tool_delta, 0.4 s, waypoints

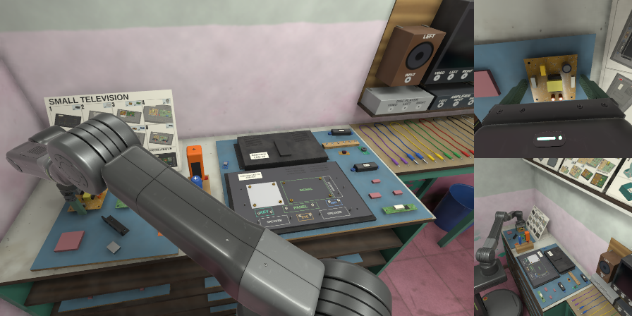R -485 608 500, 0 100 0, -12 0 99, 107. Base. Camera 637, 0 66 75, 100 0 0

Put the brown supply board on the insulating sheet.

R500500500500500500454 B500500500
